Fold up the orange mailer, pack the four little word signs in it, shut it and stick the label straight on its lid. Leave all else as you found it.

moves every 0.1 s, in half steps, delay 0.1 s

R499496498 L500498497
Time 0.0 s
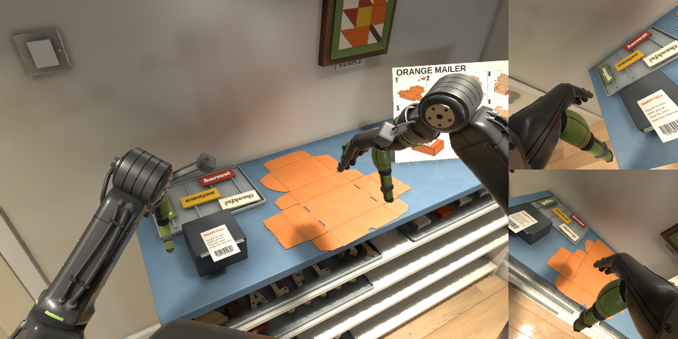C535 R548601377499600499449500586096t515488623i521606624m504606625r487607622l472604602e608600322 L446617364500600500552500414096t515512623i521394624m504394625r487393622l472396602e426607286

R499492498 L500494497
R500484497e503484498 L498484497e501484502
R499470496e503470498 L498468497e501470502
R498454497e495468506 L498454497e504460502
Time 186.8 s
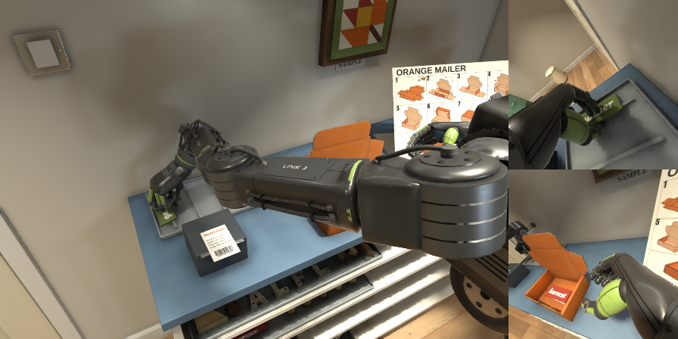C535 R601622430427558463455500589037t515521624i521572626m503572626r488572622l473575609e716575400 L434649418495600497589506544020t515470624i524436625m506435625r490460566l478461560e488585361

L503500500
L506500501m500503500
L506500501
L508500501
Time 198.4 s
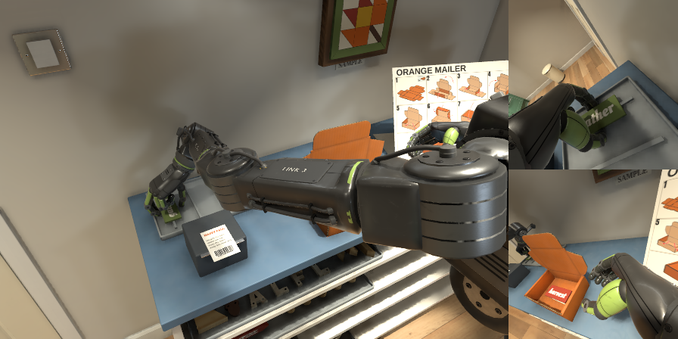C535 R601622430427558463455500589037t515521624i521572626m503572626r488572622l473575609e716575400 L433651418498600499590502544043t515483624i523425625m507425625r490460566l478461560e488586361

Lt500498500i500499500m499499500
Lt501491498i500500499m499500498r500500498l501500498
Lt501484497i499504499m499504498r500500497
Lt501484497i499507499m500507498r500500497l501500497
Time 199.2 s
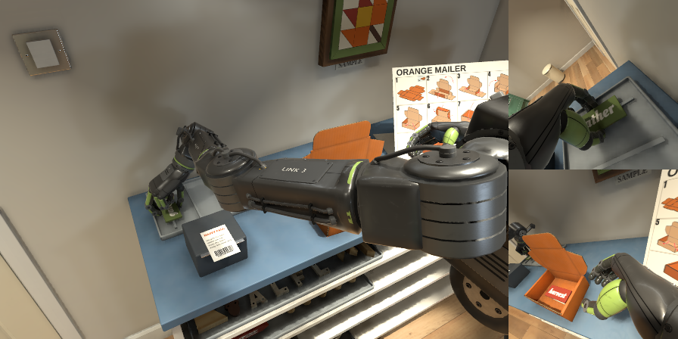C535 R601622430427557463455500589037t515521624i521572626m503572626r488572622l473575609e716575400 L433650417498600499590502544040t515481624i524426626m506426625r490460561l480461555e487585360

L512422504500504500500i499509498r500500497l500500498
L527416503502518499500e462464460
L544442501500538497500
L555464495499552498500m500508498r499499499l500499499
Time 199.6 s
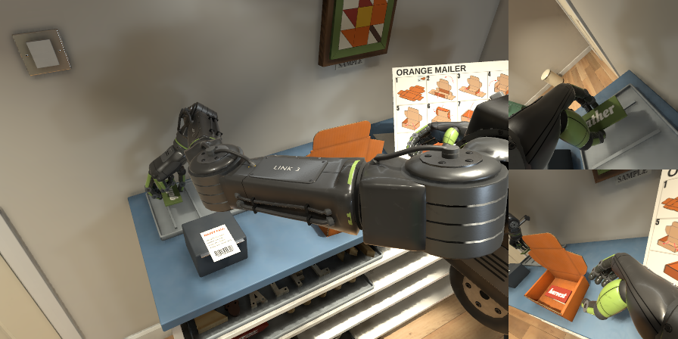C535 R601622430427557463455500589037t515521624i521572626m503572626r488572622l473575609e716575400 L439635418498600500595502531040t515481624i524426625m506426625r491460558l479461553e480579351

L561472496499556498500
L559472497500558497500
L559472500499558496500r500499499l500499499
L559472500500558497500
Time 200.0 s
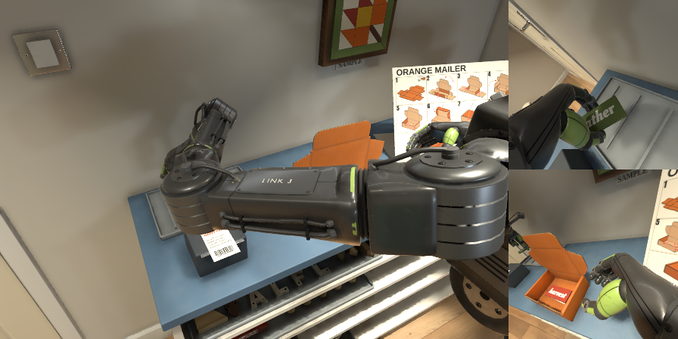C535 R601622430427558463455500589037t515521624i521572626m503572626r488572622l473575609e716575400 L451629418499600500599501489040t515481624i524426625m507426625r490459557l479460552e474578338

L560470499500556497500
L568478489500554497500r500499499l500499499e487484453
L584490477500552497500e488486452
L600502464500548497500
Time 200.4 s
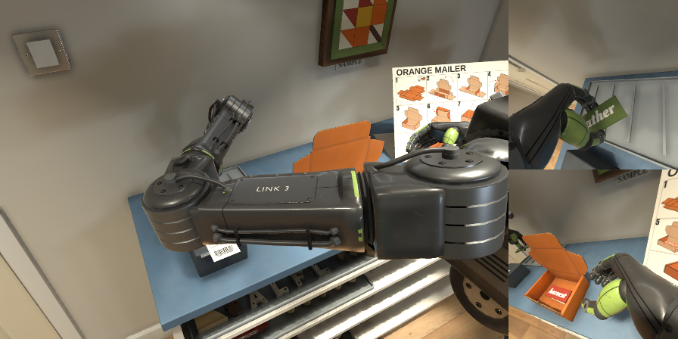C535 R601622430427557463455500589037t515521624i521572626m503572626r488572622l473575609e716575400 L467625416500600500587500450040t515481624i524426625m507426625r490458556l478458551e471575328

L608506458500548500500
L609508457500548500500
L609510457499546498500
L609508457500546497500
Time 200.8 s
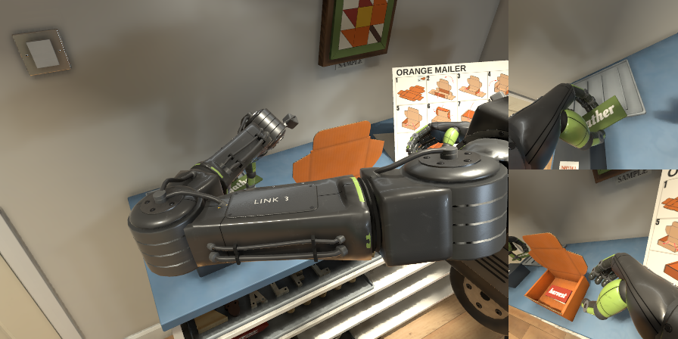C535 R601622430427558463455500589037t515521624i521572626m503572626r488572622l473575609e716575400 L490626407499600500564501423040t515481624i524426625m507426625r490458556l478458551e471575320

L609508457500546497500
L608508466499540498500e501504504
L611508483499532498500
L611506508500520500500
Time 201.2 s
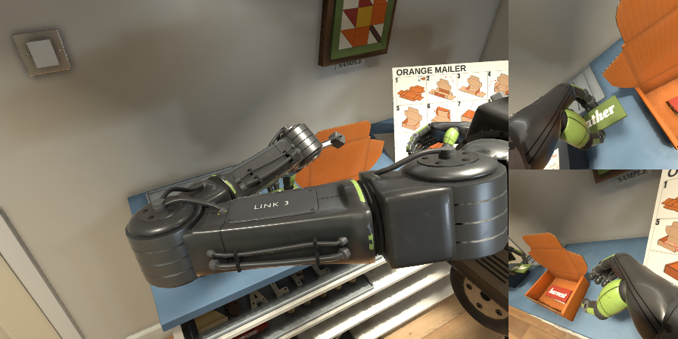C535 R601622430427558463455500589037t515521624i521572626m503572626r488572622l473575609e716575400 L513628401500600501539500408040t515481624i524426625m507426625r490458556l478458551e471577321

L610506528
L611502539499502498500e540538626
L609502541e555532627
L604514540e566536615
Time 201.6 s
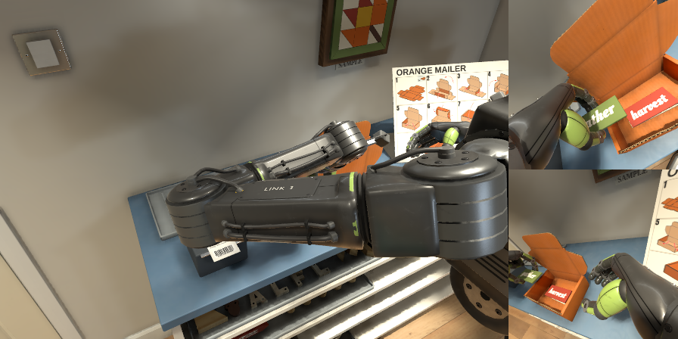C535 R601622430427558463455500589037t515521624i521572626m503572626r488572622l473575609e716575400 L538629408501600500535500406040t515481624i524426625m507426625r490458556l478458551e479585346

L596534535e568542594
L571546524
L533548509
L506548498
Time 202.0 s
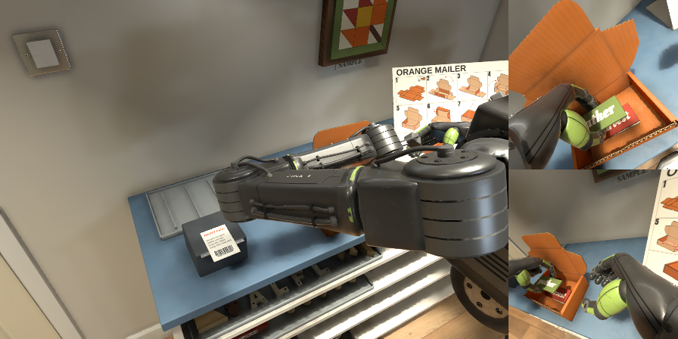C535 R601622430427557463455500589037t515521624i521572626m503572626r488572622l473575609e716575400 L553639414501600500535499406040t515481624i524426625m507426625r490458556l478458551e491594359

L498548497
L498542497
L500530497
L499516498
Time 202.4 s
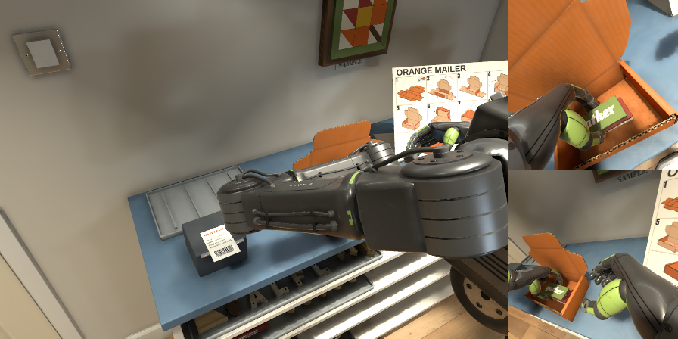C535 R601622430427557463455500589037t515521624i521572626m503572626r488572622l473575609e716575400 L553648413501600500535499406040t515481624i524426625m507426625r490458556l478458551e491598357

L499506498
hold
L499498498501500502500
hold
